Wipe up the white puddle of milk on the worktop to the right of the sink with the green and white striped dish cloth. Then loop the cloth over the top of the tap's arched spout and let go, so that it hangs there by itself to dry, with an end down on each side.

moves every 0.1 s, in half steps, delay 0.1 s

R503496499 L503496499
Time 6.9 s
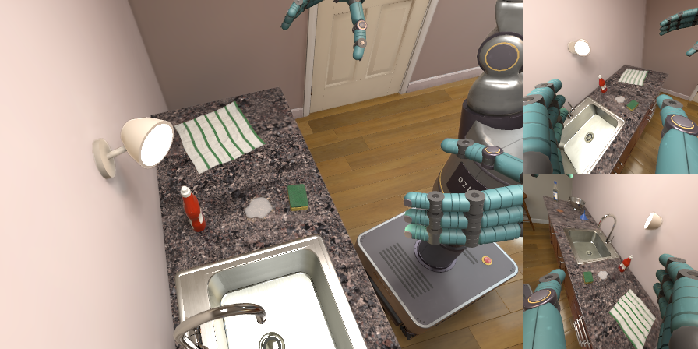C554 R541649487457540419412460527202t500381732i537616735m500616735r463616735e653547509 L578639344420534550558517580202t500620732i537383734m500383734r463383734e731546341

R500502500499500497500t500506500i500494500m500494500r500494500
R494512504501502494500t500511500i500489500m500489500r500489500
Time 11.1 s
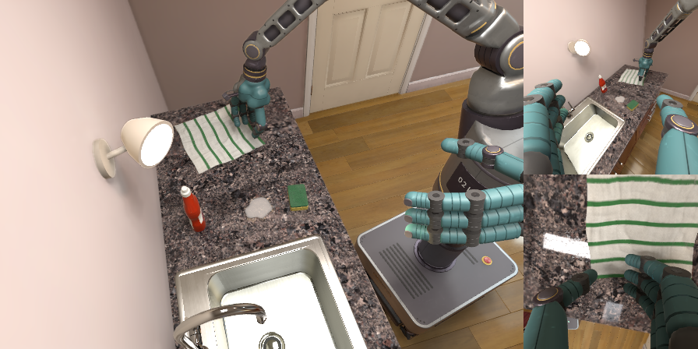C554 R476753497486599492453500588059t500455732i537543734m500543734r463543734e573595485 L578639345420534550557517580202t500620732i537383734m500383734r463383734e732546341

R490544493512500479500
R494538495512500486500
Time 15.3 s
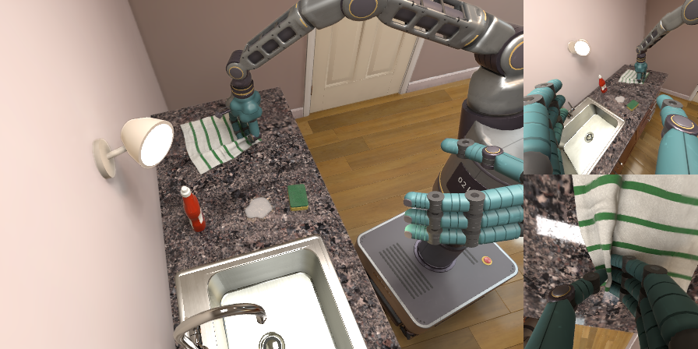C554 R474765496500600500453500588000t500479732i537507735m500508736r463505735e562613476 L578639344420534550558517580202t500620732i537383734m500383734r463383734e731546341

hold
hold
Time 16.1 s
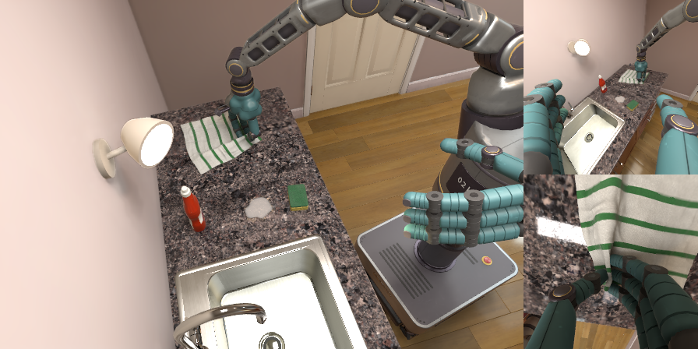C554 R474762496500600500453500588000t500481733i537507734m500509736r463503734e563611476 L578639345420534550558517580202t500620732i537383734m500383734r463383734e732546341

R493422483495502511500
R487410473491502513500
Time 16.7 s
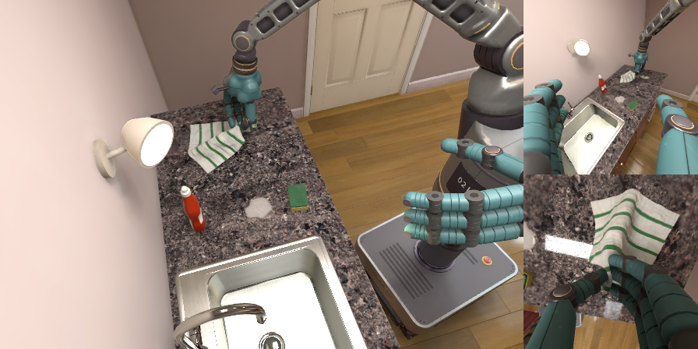C554 R469736488483598492454499589000t500481733i537507734m500509736r463502734e574591479 L578639345421534550558517580202t500620732i537383734m500383734r463383734e731546341

R476398459490502515500
R472400457491500513500
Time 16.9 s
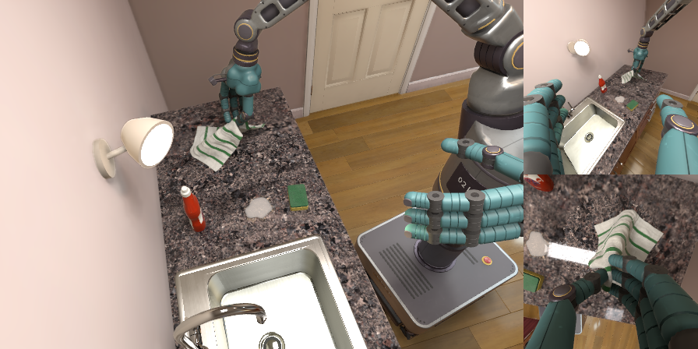C554 R466726485477597489455500589000t500481733i537507734m500509736r463502734e579585480 L578639345420534550558517580202t500620732i537383734m500383734r463383734e731546341

R473400455492498512500
R472402457495498511500
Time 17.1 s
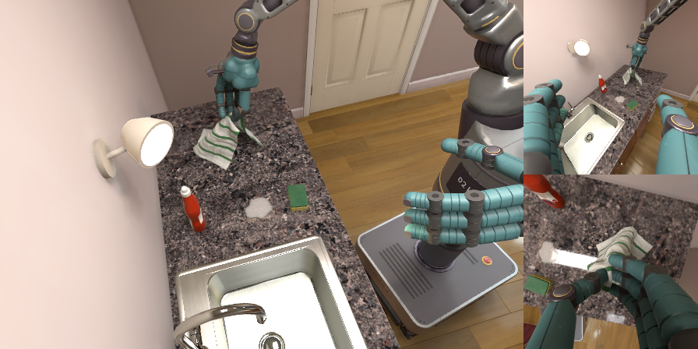C554 R463716480473595486455500589000t500481733i537507734m500509736r463502734e583580481 L578639344420534550558517580202t500620732i537383734m500383734r463383734e731546341

R469402454495498511500
R470410456496500509500
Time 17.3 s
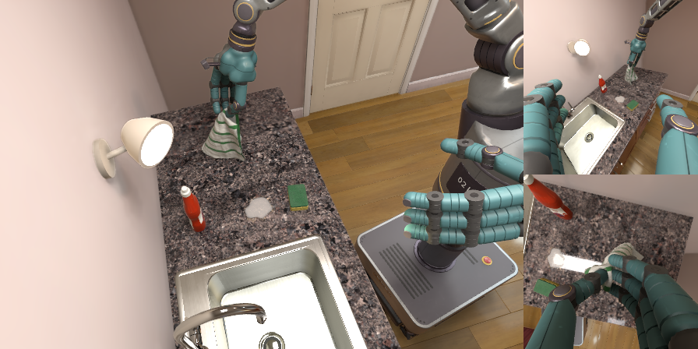C554 R459706476469594485454500589000t500481733i537507734m500509736r463502734e586576481 L578639345420534550558517580202t500620732i537383734m500383734r463383734e731546341

R477420462494500508500
R483442471
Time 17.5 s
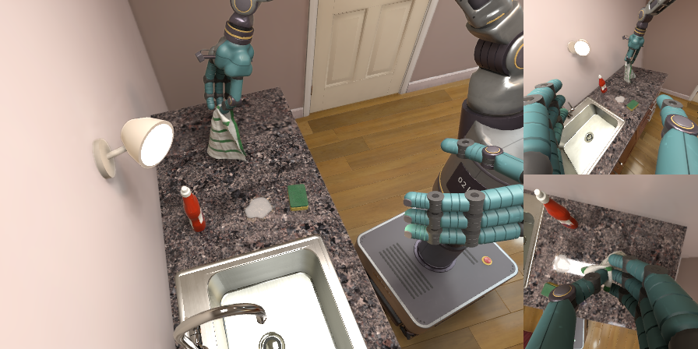C554 R456697471467593483454500589000t500481733i537507734m500509736r463502734e588574480 L578639345420534550558517580202t500620732i537383734m500383734r463383734e731546341

R490462484497498505500
R497482492
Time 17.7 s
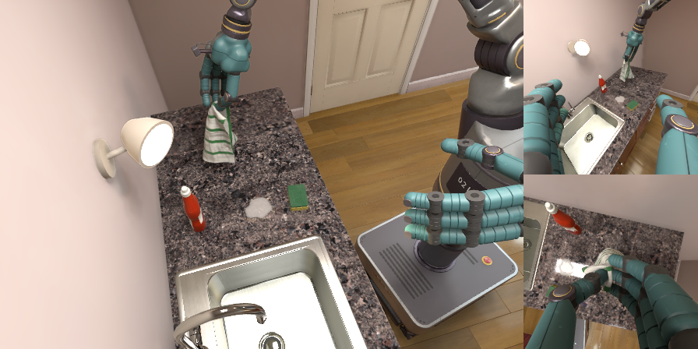C554 R455692469465592482454500589000t500481733i537507734m500509736r463502734e589573479 L578639344420534550558517580202t500620732i537383734m500383734r463383734e731546341

hold
hold
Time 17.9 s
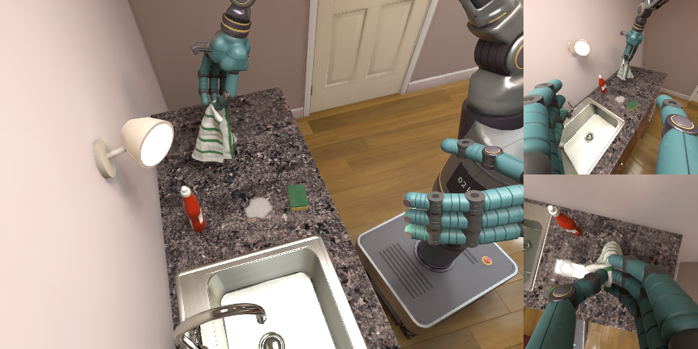C554 R454691468464592482453500588000t500481733i537507734m500509736r463502734e590573479 L578639344420534550558517580202t500620732i537383734m500383734r463383734e732546341

hold
hold
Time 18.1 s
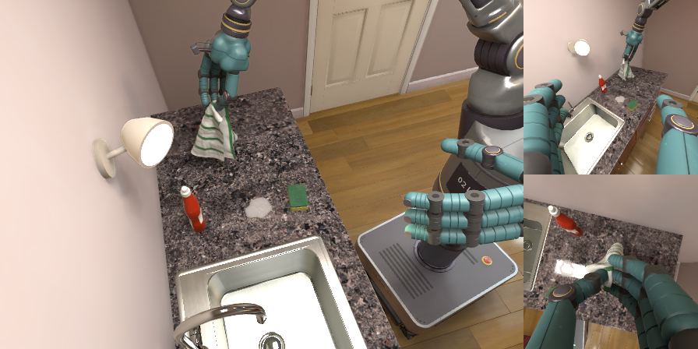C554 R454691468464592481453500588000t500481733i537507734m500509736r463502734e590572479 L578639344420534550558517580202t500620732i537383734m500383734r463383734e732546341

hold
hold
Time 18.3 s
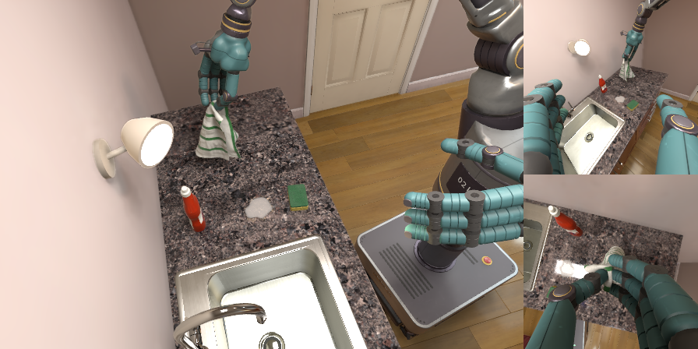C554 R454691468464591481453500588000t500481733i537507734m500509736r463502734e590572479 L578639344420534550558517580202t500620732i537383734m500383734r463383734e732546341

hold
hold
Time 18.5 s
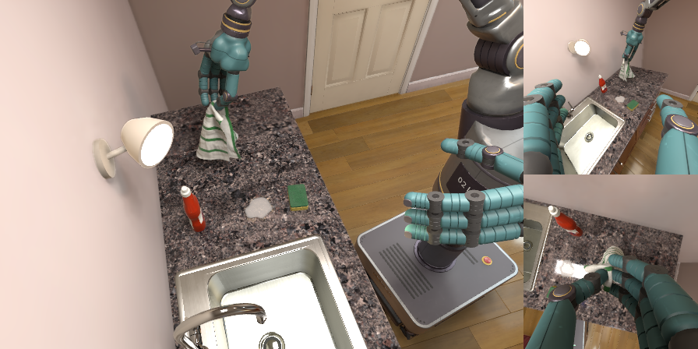C554 R454691468464591481453500588000t500481733i537507734m500509736r463502734e590572479 L578639344420534550558517580202t500620732i537383734m500383734r463383734e732546341

hold
hold
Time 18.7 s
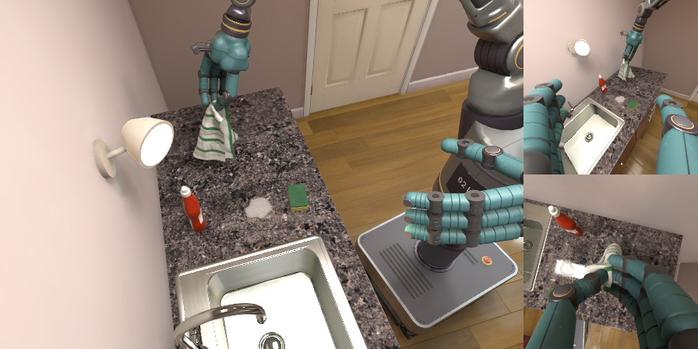C554 R454691468464591481453500588000t500481733i537507734m500509736r463502734e590572479 L578639344420534550558517580202t500620732i537383734m500383734r463383734e732546341

hold
hold
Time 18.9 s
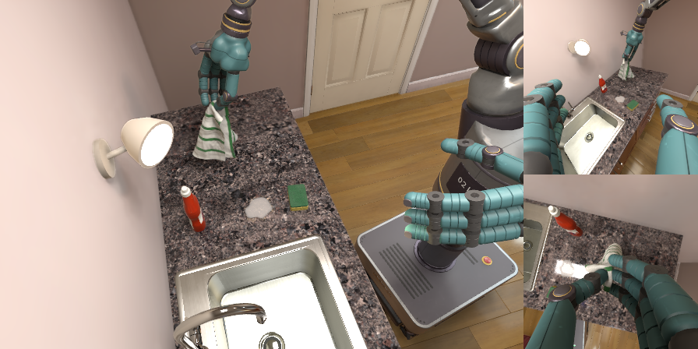C554 R454691468464591481453500588000t500481733i537507734m500509736r463502734e590572479 L578639344420534550558517580202t500620732i537383734m500383734r463383734e732546341

hold
hold
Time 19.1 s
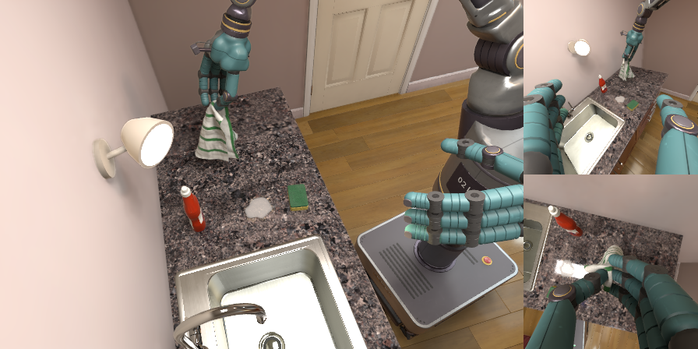C554 R454691468464591481453500588000t500481733i537507734m500509736r463502734e590572479 L578639344420534550558517580202t500620732i537383734m500383734r463383734e732546341

hold
hold
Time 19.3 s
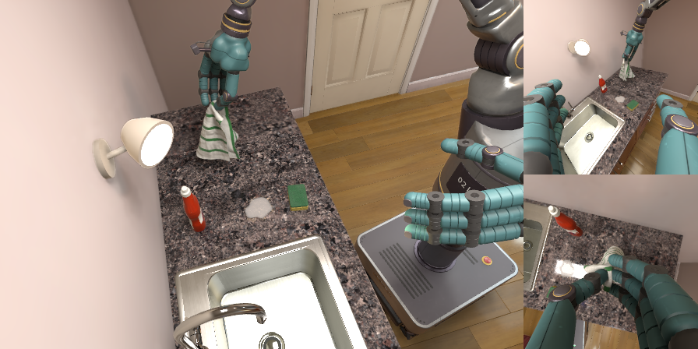C554 R454691468464591481453500588000t500481733i537507734m500509736r463502734e590572479 L578639344420534550558517580202t500620732i537383734m500383734r463383734e732546341

hold
hold
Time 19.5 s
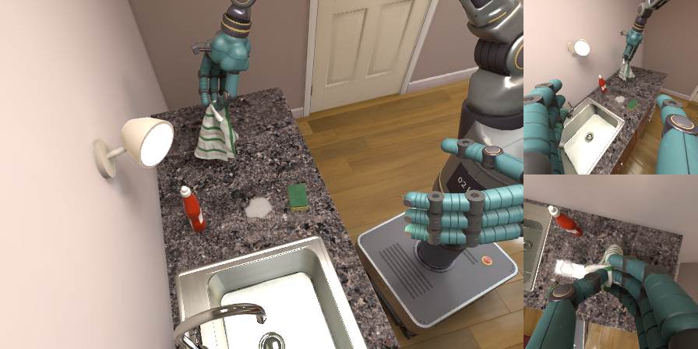C554 R454691468464591481453500588000t500481733i537507734m500509736r463502734e590572479 L578639344420534550558517580202t500620732i537383734m500383734r463383734e732546341

hold
hold
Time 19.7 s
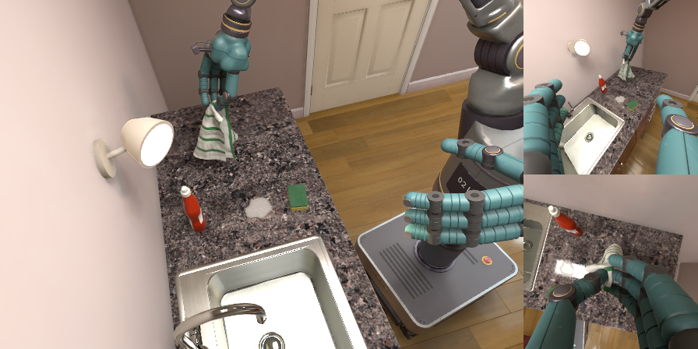C554 R454691468464591481453500588000t500481733i537507734m500509736r463502734e590572479 L578639344420534550558517580202t500620732i537383734m500383734r463383734e732546341

hold
hold
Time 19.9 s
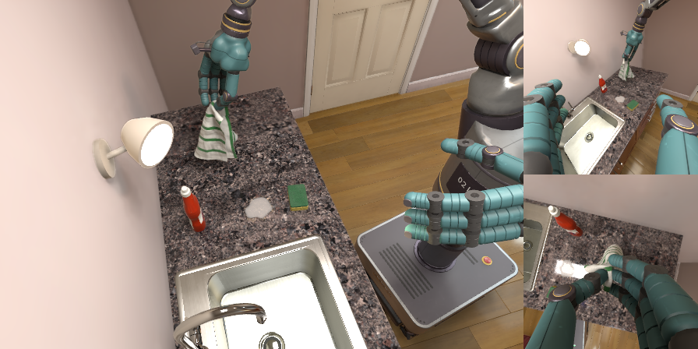C554 R454691468464591481453500588000t500481733i537507734m500509736r463502734e590572479 L578639344420534550558517580202t500620732i537383734m500383734r463383734e732546341

hold
hold
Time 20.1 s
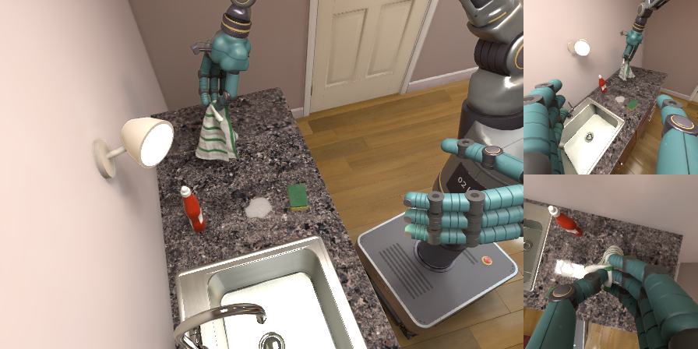C554 R454691468464591481453500588000t500481733i537507734m500509736r463502734e590572479 L578639344420534550558517580202t500620732i537383734m500383734r463383734e732546341

hold
hold
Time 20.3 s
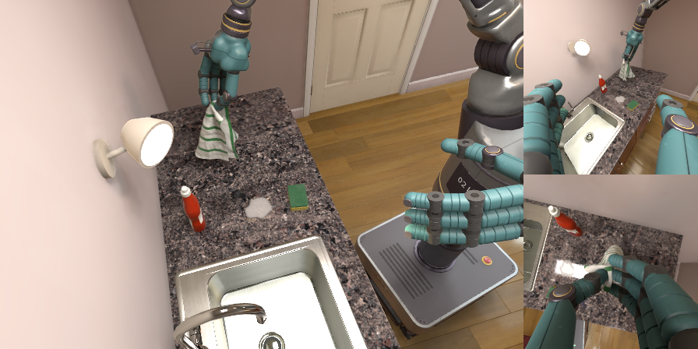C554 R454691468464591481453500588000t500481733i537507734m500509736r463502734e590572479 L578639344420534550558517580202t500620732i537383734m500383734r463383734e732546341

hold
hold
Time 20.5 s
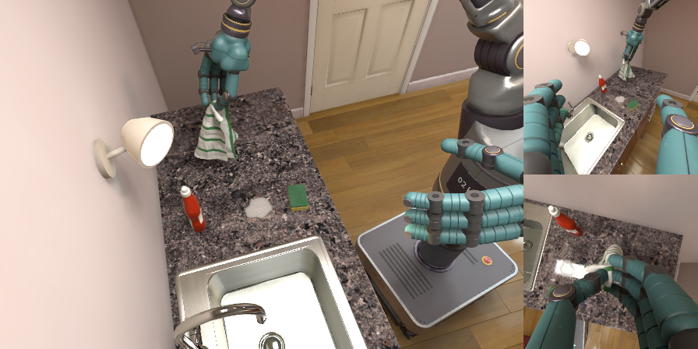C554 R454691468464591481453500588000t500481733i537507734m500509736r463502734e590572479 L578639344420534550558517580202t500620732i537383734m500383734r463383734e732546341

hold
hold
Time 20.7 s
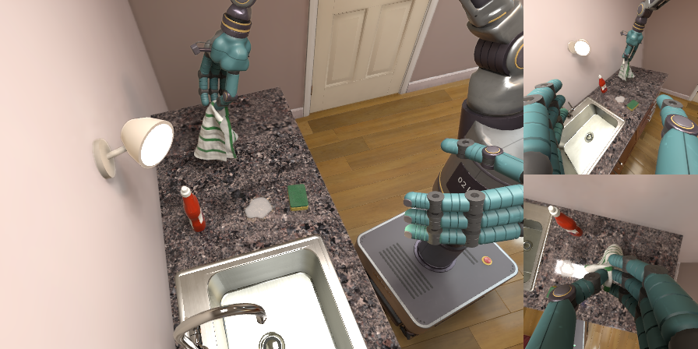C554 R454691468464591481453500588000t500481733i537507734m500509736r463502734e590572479 L578639344420534550558517580202t500620732i537383734m500383734r463383734e732546341

hold
hold
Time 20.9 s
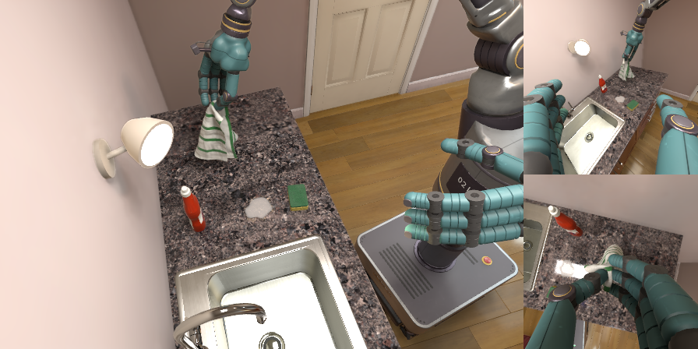C554 R454691468464591481453500588000t500481733i537507734m500509736r463502734e590572479 L578639344420534550558517580202t500620732i537383734m500383734r463383734e732546341

hold
hold
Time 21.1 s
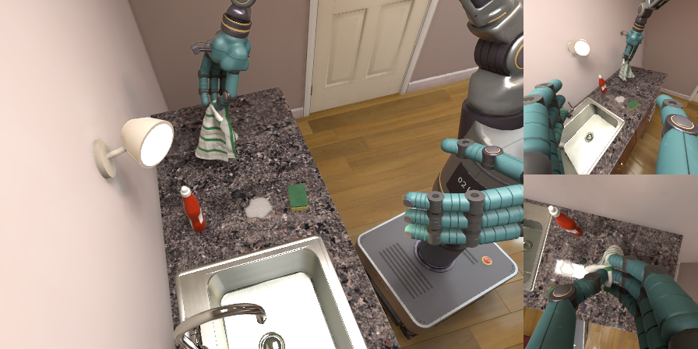C554 R454691468464591481453500588000t500481733i537507734m500509736r463502734e590572479 L578639344420534550558517580202t500620732i537383734m500383734r463383734e732546341

hold
hold
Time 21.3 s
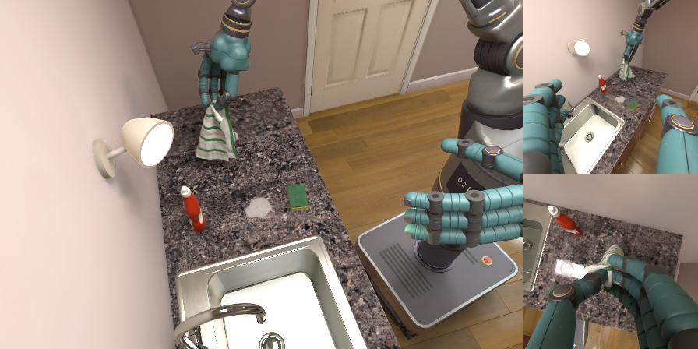C554 R454691468464591481453500588000t500481733i537507734m500509736r463502734e590572479 L578639344420534550558517580202t500620732i537383734m500383734r463383734e732546341

hold
hold
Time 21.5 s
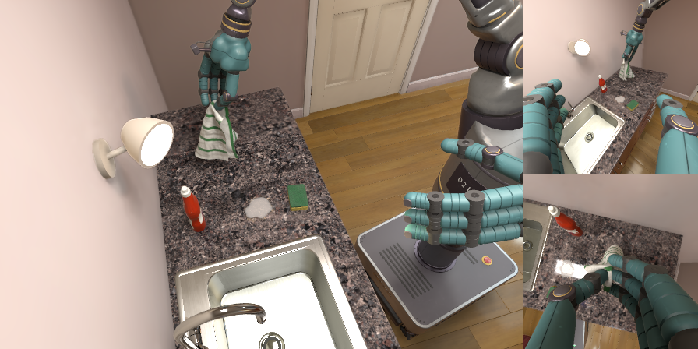C554 R454691468464591481453500588000t500481733i537507734m500509736r463502734e590572479 L578639344420534550558517580202t500620732i537383734m500383734r463383734e732546341

hold
hold
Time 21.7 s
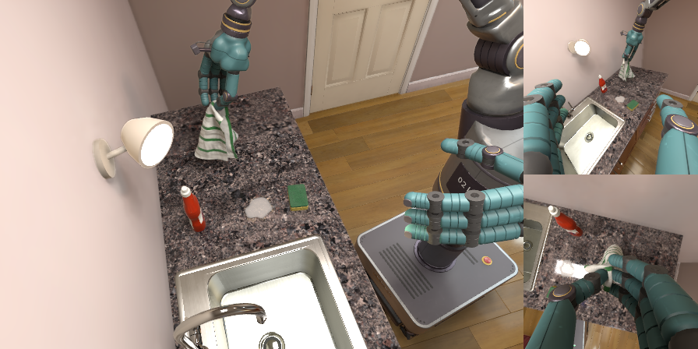C554 R454691468464591481453500588000t500481733i537507734m500509736r463502734e590572479 L578639344420534550558517580202t500620732i537383734m500383734r463383734e732546341

hold
hold
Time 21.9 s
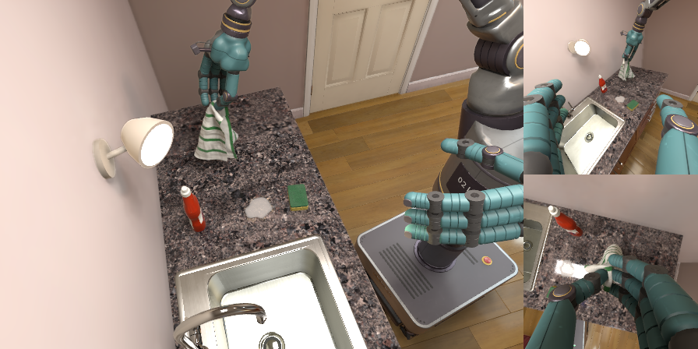C554 R454691468464591481453500588000t500481733i537507734m500509736r463502734e590572479 L578639344420534550558517580202t500620732i537383734m500383734r463383734e732546341

hold
hold
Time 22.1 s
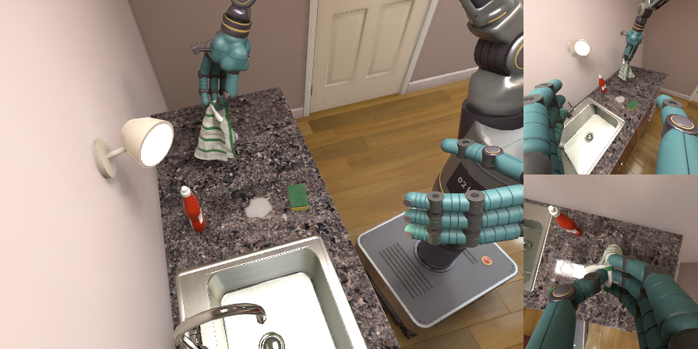C554 R454691468464591481453500588000t500481733i537507734m500509736r463502734e590572479 L578639344420534550558517580202t500620732i537383734m500383734r463383734e732546341

hold
hold
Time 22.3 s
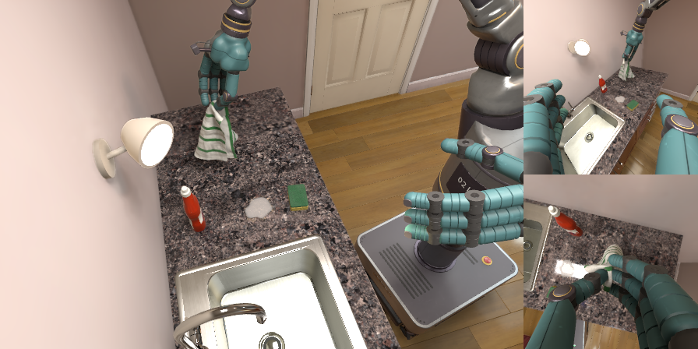C554 R454691468464591481453500588000t500481733i537507734m500509736r463502734e590572479 L578639344420534550558517580202t500620732i537383734m500383734r463383734e732546341

hold
hold
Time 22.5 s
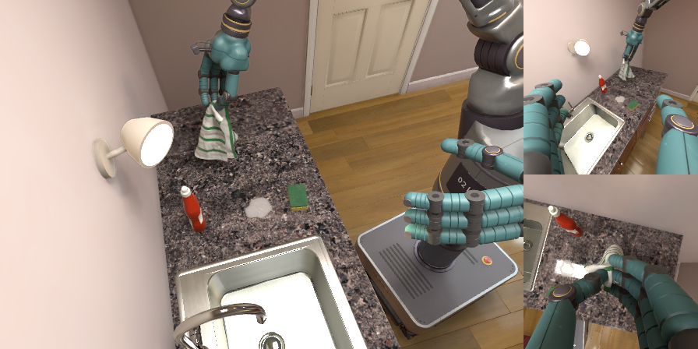C554 R454691468464591481453500588000t500481733i537507734m500509736r463502734e590572479 L578639344420534550558517580202t500620732i537383734m500383734r463383734e732546341

hold
hold
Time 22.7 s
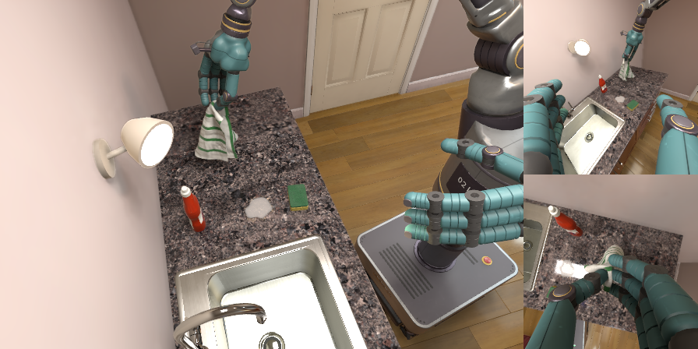C554 R454691468464591481453500588000t500481733i537507734m500509736r463502734e590572479 L578639344420534550558517580202t500620732i537383734m500383734r463383734e732546341

R504498500
R506510496t500509497i500499499m500492497r500499499
